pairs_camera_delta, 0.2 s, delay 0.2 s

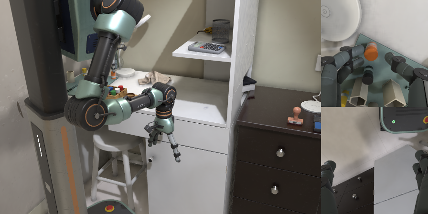R 15 164 1284, 2 90 43, -64 -32 70, 126, tips 0 -75 146, 12 74 147, -12 74 147. L -273 -228 1972, 1 90 44, 9 43 -90, 34, tips 0 26 146, 12 -25 147, -12 -25 147. Base. Camera 1462, -2 -90 -43

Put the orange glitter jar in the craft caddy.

R: position x=+0 y=+0 z=+0 rotation rx=+0.0 ry=+0.0 rz=+0.1 | L: position x=-7 y=-2 z=+5 rotation rx=-0.5 ry=+0.4 rz=-0.3 grip=-1 thumb thumb_x=+0 thumb_y=+0 thumb_z=+0 index index_x=+0 index_y=+0 index_z=+0 middle middle_x=+0 middle_y=+0 middle_z=+0 | base forward=+0 left=+0 turn_left=+0.0
